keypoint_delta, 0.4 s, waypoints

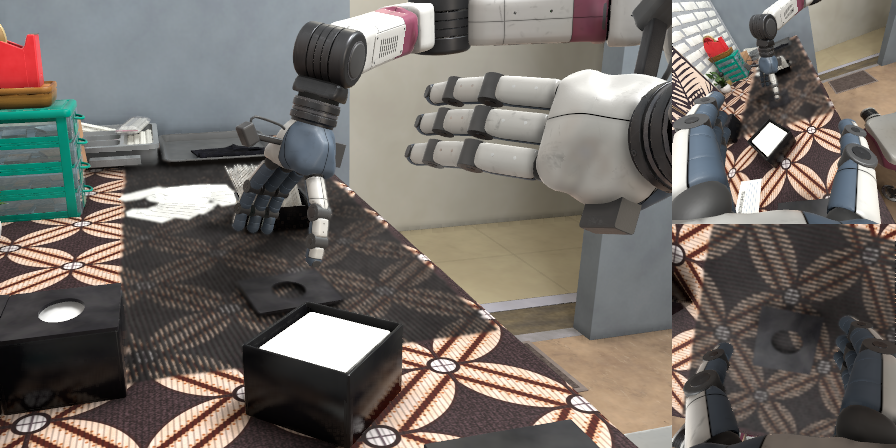R -69 287 842, -27 95 -16, -60 -4 80, 122, tips 0 -71 145, 23 69 147, 0 69 147, -23 69 146. L 135 114 506, -31 28 91, 90 40 18, 126, tips 0 76 145, 23 -74 147, 0 -74 147, -23 -74 147. Camera 1196, 0 31 95, 100 0 0

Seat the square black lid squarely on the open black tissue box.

R492544501497506513520504518t500500500i500500500m500500500r500500500 L500500500
